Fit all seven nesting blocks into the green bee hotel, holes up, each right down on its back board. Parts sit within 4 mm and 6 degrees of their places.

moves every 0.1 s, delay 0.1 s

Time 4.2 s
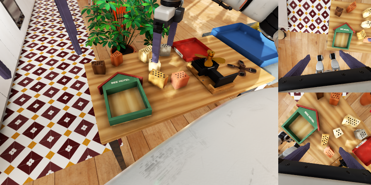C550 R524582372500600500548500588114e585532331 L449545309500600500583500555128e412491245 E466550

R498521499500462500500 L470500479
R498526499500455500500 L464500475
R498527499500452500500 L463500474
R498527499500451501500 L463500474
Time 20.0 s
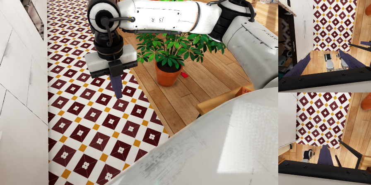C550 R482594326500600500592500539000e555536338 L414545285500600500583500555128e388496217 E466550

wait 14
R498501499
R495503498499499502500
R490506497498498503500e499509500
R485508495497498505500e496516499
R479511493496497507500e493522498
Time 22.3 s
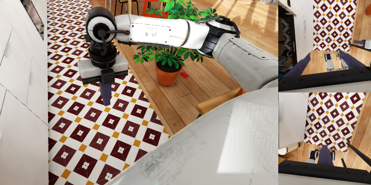C550 R467602321483598490588519544000e551553336 L414545285500600500583500555128e388496217 E466550

R468519490493500513500e497539488
R469520492493501514500e499542484
R471522494493502514500e501543480
R474523496493504513500e502543476
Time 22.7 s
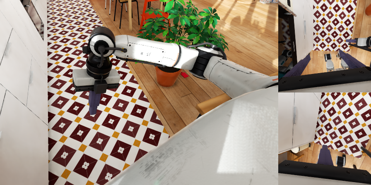C550 R453610317465591480582541540000e550571329 L414545285500600500583500555128e388496217 E466550

R479526499494506512500e504542473
R484529502494507511500e507540471
R489531504495509510500e509537469
R495533507496510508500e510533467
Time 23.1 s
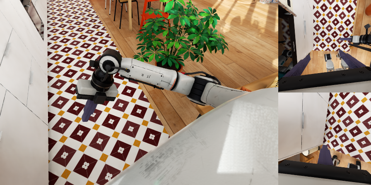C550 R445622318447581475576558528000e552588316 L414545285500600500583500555128e388496217 E466550

R501534507497510506500e510529467
R505535507497509504500e510525468
R509534507498509503500e510521470
R511532505498509501500e509517472
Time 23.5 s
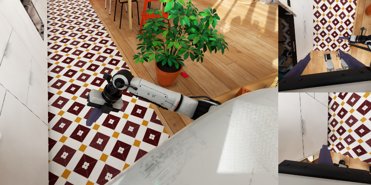C550 R446638321438575479574565514000e556600302 L414545285500600500583500555128e388496217 E466550

R512529504498507500500e508514476
R511525503499506500500e507510480
R510519502500505500500e506507485
R507511501500503500500e504504490
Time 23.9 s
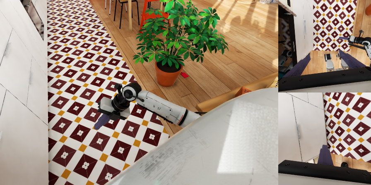C550 R451650322435574484575566504000e559604293 L414545285500600500583500555128e388496217 E466550

R503505500
hold
R500500500
hold
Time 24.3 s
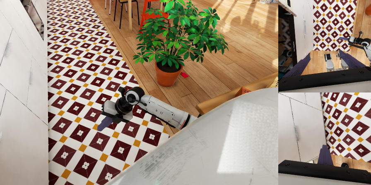C550 R452652322435574485575566503000e560605292 L414545285500600500583500555128e388496217 E466550

hold
R500501500
R503505500500501499500
R508513500499503499500e503505490
R514522501499505499500e505507482
R521531500499507498500e508508475
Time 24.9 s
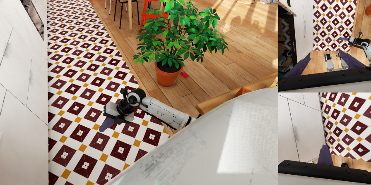C550 R455657323435575487576565499000e561606288 L414545285500600500583500555128e388496217 E466550

R530540498499508497500e511508469
R540549495499509495500e513509463
R552556490499511492500e516507458
R564561483499511490500e517504453
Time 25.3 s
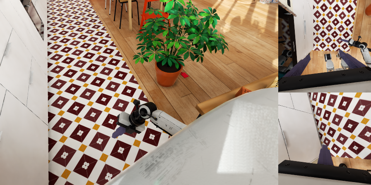C550 R473678320440580494580559487000e567610272 L414545285500600500583500555128e388496217 E466550

R575564476499511488500e518499450
R585563467498510486500e518495450
R593559459498509484500e518492450
R598552451498508483500e517488451
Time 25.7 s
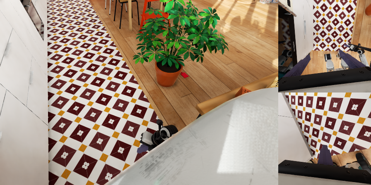C550 R510705306457590500587542473000e574608251 L414545285500600500583500555128e388496217 E466550

R598542446497506483500e516485454
R594531445497504483500e513484460
R586522447497503484500e511484465
R572514452497502487500e508485472
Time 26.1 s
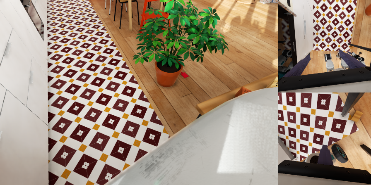C550 R551720281480598497592518465000e581601233 L414545285500600500583500555128e388496217 E466550

R557508462497501489500e505488479
R539503473498501492500e503491486
R520501486499501496500e501495493
R507500495499500498500e500499498
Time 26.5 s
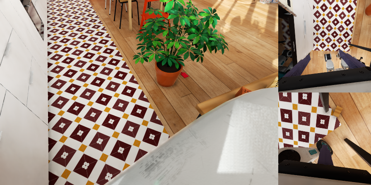C550 R569722269491599495593507463000e583597226 L414545285500600500583500555128e388496218 E466550

hold
R499500501
hold
hold
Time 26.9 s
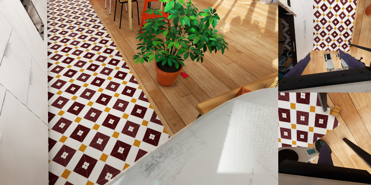C550 R569722269492599494593506463000e583597226 L414545285500600500583500555128e388496217 E466550

hold
B500500499
B500500498
hold
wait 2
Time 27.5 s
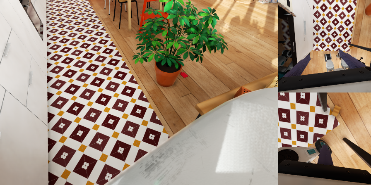C550 R569722269492599494593506463000e583597226 L414545285500600500583500555128e388496217 E466550

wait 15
L500500505
L501500511
L502500523
L502500533
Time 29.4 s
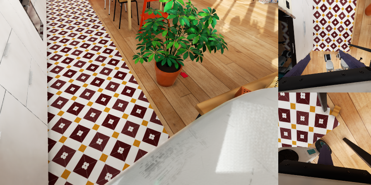C550 R569722269492599494593506463000e583597226 L415545291500600500583500555128e390496222 E466550

L503501539
L503503542
L502505544
L497502504 B500500500
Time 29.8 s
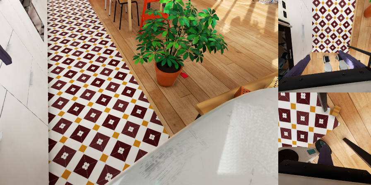C550 R568723270491599494593506463000e582597227 L415544301499600500583500556128e394496232 E466550

hold
hold
hold
hold
L498502503
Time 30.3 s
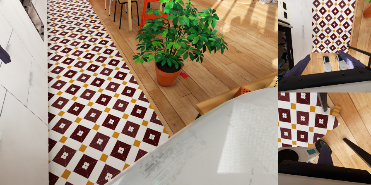C550 R568723269491599494593506463000e582597227 L415544301499600501583500556128e395496232 E466550

Le502496499
hold
Le503493497
hold
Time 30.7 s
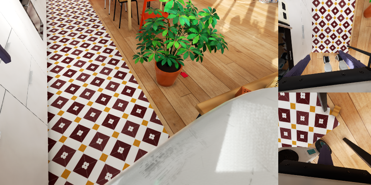C550 R569722269492599494593506463000e583597226 L415544301500600500583500555128e397494231 E466550

L499500499
hold
L500500500
L500500500 E503497
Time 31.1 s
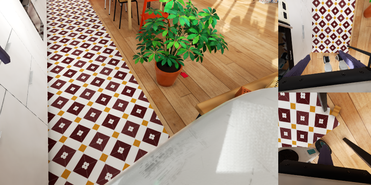C550 R569722269492599494593506463000e583597226 L415544301500600500583500555128e397494230 E466550

E518481
E545452
E578417
E606388
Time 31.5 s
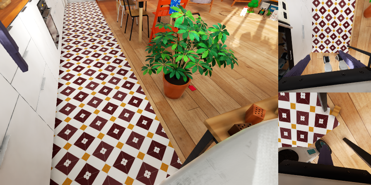C541 R574726255491599495586506449000e581600211 L427548312500600500591500541128e398497245 E475541

E623369
E627365
E618376
E595400
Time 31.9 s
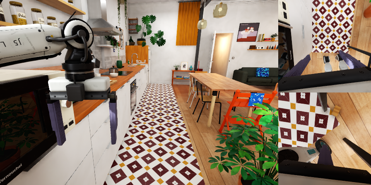C508 R577739211490599501548506412000e560613169 L479561334500600500599500489128e420510292 E506508

E562435
hold
hold
hold
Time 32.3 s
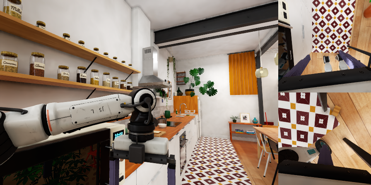C495 R572744196490599503528506404000e546618159 L502566337500600500595500469128e435515308 E518495

hold
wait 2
L503500498
L507499495
L513498490
